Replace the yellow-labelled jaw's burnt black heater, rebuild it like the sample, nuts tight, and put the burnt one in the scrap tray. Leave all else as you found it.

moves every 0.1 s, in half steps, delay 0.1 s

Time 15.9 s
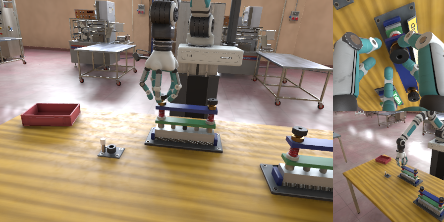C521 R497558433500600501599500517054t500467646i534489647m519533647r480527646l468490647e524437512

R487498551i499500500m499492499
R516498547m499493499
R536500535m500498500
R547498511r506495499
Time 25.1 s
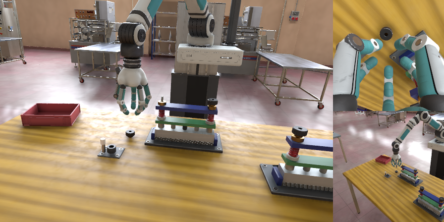C521 R473572440499600500596500471045t500470647i528491647m518525647r482525646l472491646e511445509

R545428496500538498500
R553432495500538498500
R561442494500538500500
R566448493500538500500
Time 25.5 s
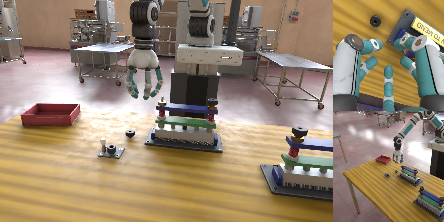C521 R484557439500600500583500445045t500470647i528491647m518525647r482525646l472491646e518437515

R570454493500540498500
R574460494500540498500
R578468493500538500500
R580474491500538500500
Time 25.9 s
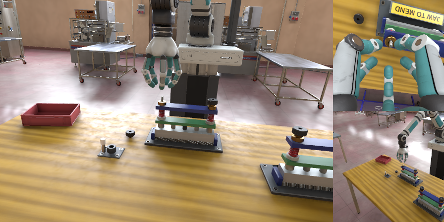C521 R500547437500600500563500423045t500470647i528491647m518525647r482525646l472491646e526431519

R580482491500538498500
R580486491500538498500
R582494493500538500500
R584498493500538500500
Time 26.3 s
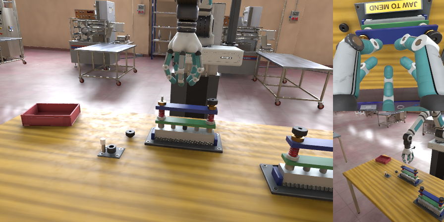C521 R517544435500600500539500408045t500470647i528491647m518525647r482525646l472491646e533428521

R582506491500538498500
R578514491498540498500
R568530493498538500500
R555544496500534500500
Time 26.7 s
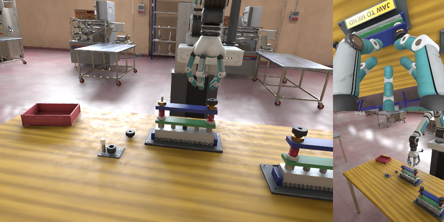C521 R535547433500600500510500401045t500470647i528491647m518525647r482525646l472491646e540429519

R531550498500522498500
R508544499
R498534502
R497522504
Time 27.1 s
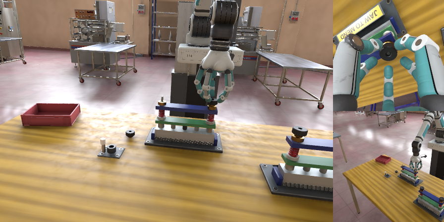C521 R541557432500600500497500400045t500470647i528491647m518525647r482525646l472491646e542432514

R497510504500502500500
R498502502500504500500
R498498502
hold
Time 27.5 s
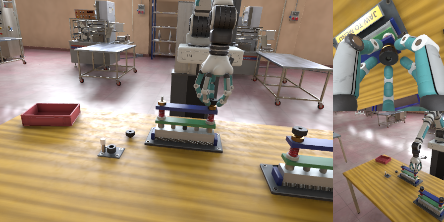C521 R541559432500600500495500400045t500470647i528491647m518525647r482525646l472491646e542434513

hold
hold
R500498502500496500500t500504500i497501500m497497500r502498500l503501500
R500498502500494500500t500505500i495502500m497496500r502496500l504501500
Rt500505500m497495500r502496500l504501500
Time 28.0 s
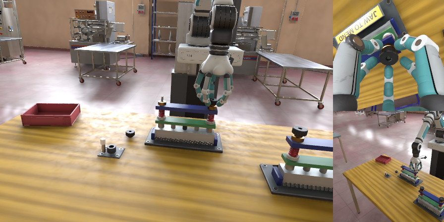C521 R541559432500600500497500400041t500472647i527491647m517523647r483524646l473491646e542434513

Rt500505500i495502500m497495500r503496500l504501500
Rt500505500i495501500m496495500r503496500l504501500
R500498502498492500500t500503500i495501500m496495500r503496500l504501500
R500498502498456500500t500500499i500500499m499499499r503496500l504502500
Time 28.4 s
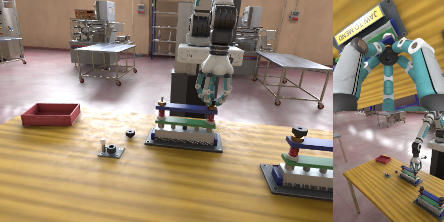C521 R541559432500600500499500400031t500477647i522493647m514519648r486519647l477493647e542434513

R498500502500416500500t500507497i491503496m494491495r505494496l508503496
R498500502500398500500t500520489i475508484m485477483r516480484l524509484
R498500502500396500500t500530481i462512471m477467469r523470471l536513471
R498498502500396500500t500533477i459513465m475464463r525467466l539514466
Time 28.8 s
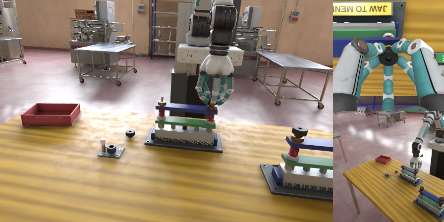C521 R541559432500600500556500417027t500479646i521493646m512518647r487517646l480493646e542434513

R500498502500396500500t500532478i460513466m475464465r524468468l538513468
R500498502500394500500t500531478m476464465
R500498502500394500500
R500498502500396500500
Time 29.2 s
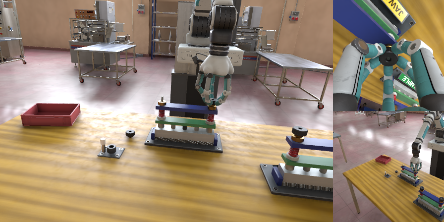C521 R541559432500600500598500482026t500479646i520494646m511518646r487517645l480493645e542434513

R500498502500396500500
R500500502498418500500
R500500502498460500500
R500500502500490500500
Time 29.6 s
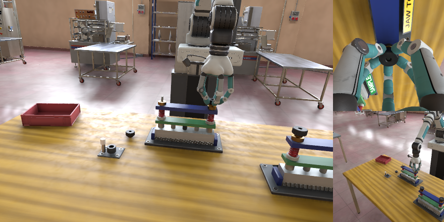C521 R541559432500600500589500545026t500479646i520494646m511518646r487517645l480493645e542434513

hold
hold
R500500502500498500500t500517491i477507487m487478486r514482487l522507487
R500500502500496500500t500500501i499500500m500499500r500499500l501500500
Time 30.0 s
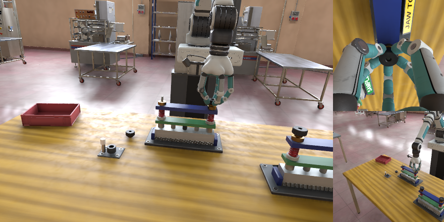C521 R541559432500600500588500547026t500479646i520494646m512518646r487517645l480493645e543434513

Rt500499500i501500500m500501500r499500500l499500500
hold
Rt500500499m500500499r500500499l500500499
R497500504t500500499i500500499m500500499r500501499l500500499
Rt500496499i504499499m502504499r498504499l496499499
R500500500t500491500i509497500m506508500r495508501l491498501
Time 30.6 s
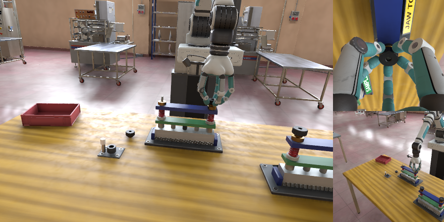C521 R541559432500600500587500549031t500477646i523493646m513520647r486519646l478492646e543434513

R503498492500502500500t500489500i510496500m507508500r494510501l488497501
R504494484498504500500t500493501i507497501r496506501l493498501
R490494483m503502500
R471496490
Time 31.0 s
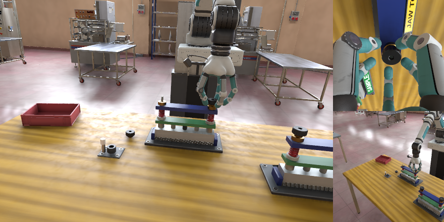C521 R542559430500600500588500547051t500466646i532490646m519527646r480527646l468490646e543435512

R458498510
R459498533m500496500
R487498549500500500500m499494499
R518500557m499498500
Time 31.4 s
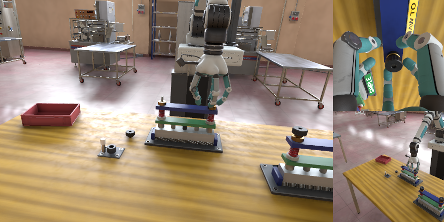C521 R536559431500600499588500547058t500466647i533489647m521529647r473531648l468490646e540434513

R543500538r511493498
R557500512r507496499
R555502483r502499500l506509499
R536502459r500501500l509508498
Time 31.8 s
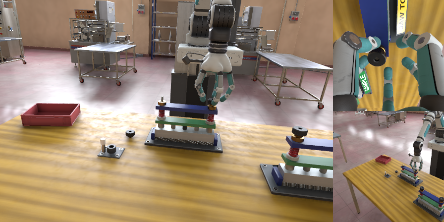C521 R543559438500600499589501546052t500466647i533489647m520527647r480527646l462482648e543431517

R510502443t500508498l503503499
R481502449t500510498l500501500
R454498467t500504499i495499499l499500500
R439500490t500500499i488498498
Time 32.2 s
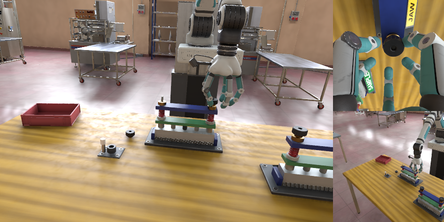C521 R545559428499600501589500546052t500466647i543494648m520527647r480528646l469490646e544436510

R446500523t500499500i488498498
R459500549498500500500i497499500m499492499
R488500559m498488498
R518500559t500499500m500494499
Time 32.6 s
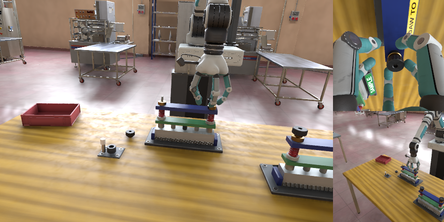C521 R536559431500600500589500546057t500467646i531490646m520532647r475529647l468490646e540434512

R543502542i501500500m501498500r510494498
R557500514r507496499
R555502483r502499500l507506499
R538502459l509508498
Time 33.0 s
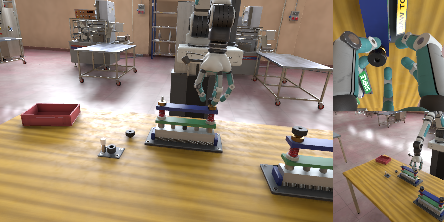C521 R543558438500600499589500546052t500466646i532489646m520527647r479527646l461482648e543430517

R510502445t500507499l503504499
R481502449t500510498l500502500
R452498467t500503499i495499499m499498499r501499499l501501500
R439500490i489495499m501500500r500501500l499499500
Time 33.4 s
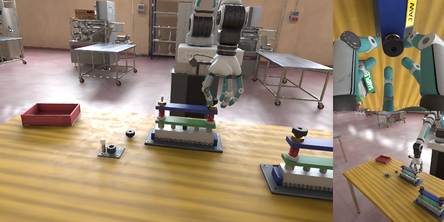C521 R545558428499600501589500546051t500466647i543495648m520527647r480527647l469490646e544436510

R446500523i489498498
R459500549i497499499m502491499
R488500559i500499500m500487498
R520500559i501500500m499495499r506498499
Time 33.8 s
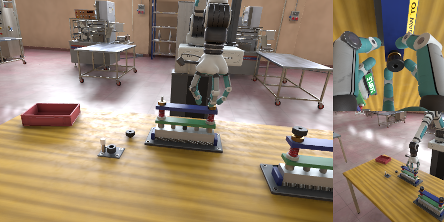C521 R536558431500600500589500546058t500466646i531489646m521531647r474529647l468490646e540434512

R545502543i501500501m500499500r510494498
R555500512r507496499
R549502483r502499500l506507499
R530502460m500501500l509508498
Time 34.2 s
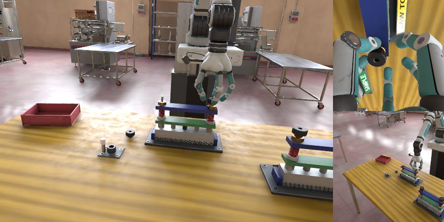C521 R543558437500600499589500546051t500466646i532489647m520527646r480527646l462482648e543430517

R505502448t500506499r499501500l503504499
R484502455t500507499l500502500
R463498477i497499499
R456500498t500500501i491499498
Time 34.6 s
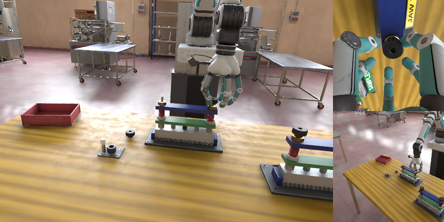C521 R545558429499600501589500546052t500466646i540492648m520527646r480527647l469490646e544435511

R469500506t500499500i492499498
Ri498500500m501495500
Rm500492499
Rm499491499
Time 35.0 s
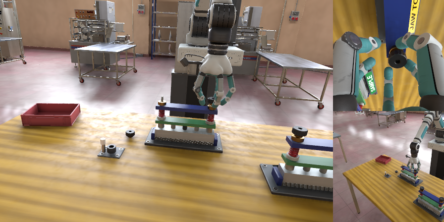C521 R539558428500600501589500546056t500466647i531490646m520534647r480528647l468490646e542435511

Ri501500500m499489498
R494500503m498488498
R481500518m498488498
R475498533m496488497
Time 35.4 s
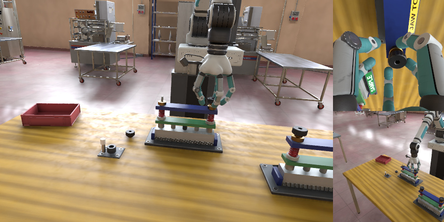C521 R539558429500600501589500546056t500466646i532490647m523532648r480528647l468490646e541435511

R492498543
R515500549m499501500r505498499
R536500535m500505501r509496498
R549498511m501506502
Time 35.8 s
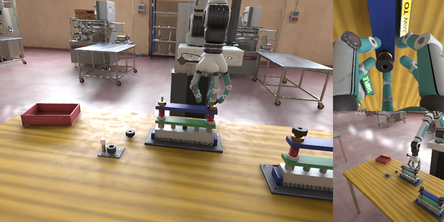C521 R538558436500600500589500546051t500466646i533490647m519521645r476530647l467488647e541431516

R546500486m501504501r501499500l505506499
R531500464l506505498
R505500452l502502499
R482500457t500507499
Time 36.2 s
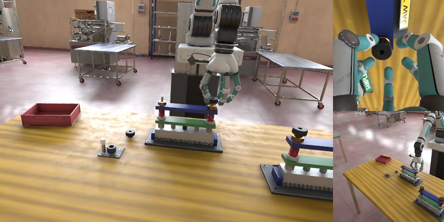C521 R546558433499600500589501546055t500461648i533490647m520527647r480527646l468489647e544433514

R459498474l499499501
R448498493t500501500i491499499
R455498520t500499500i493500499l499499500
R466498542i498500500m499493499
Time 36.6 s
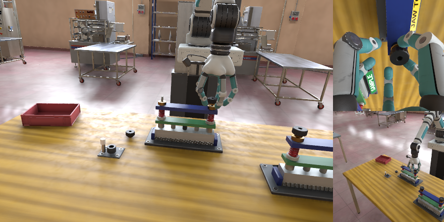C521 R540558428500600501589500546055t500467647i534490647m521534648r480527647l468489647e542436510

R493498550m498492499
R517500551i501500500m499497499
R536500533r508496498
R547498509m500501500l502502500
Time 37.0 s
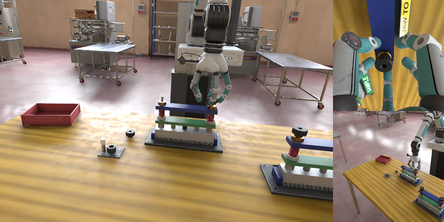C521 R538558436500600500589500546054t500466647i532490647m520527647r477529647l466488647e541431516

R545500484r501499500l506506499
R529500464l507505499
R507500452l502502499
R482500457t500507498l500500499
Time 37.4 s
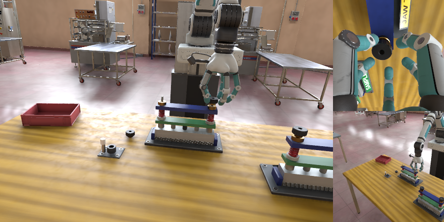C521 R546558433499600500589501546055t500461648i532490647m520527646r481527647l468490647e544433514

R459496472t500503499l499499500
R448498493t500501500i491499499
R455498522t500499501i494500499
R466498542i498500500m499493499
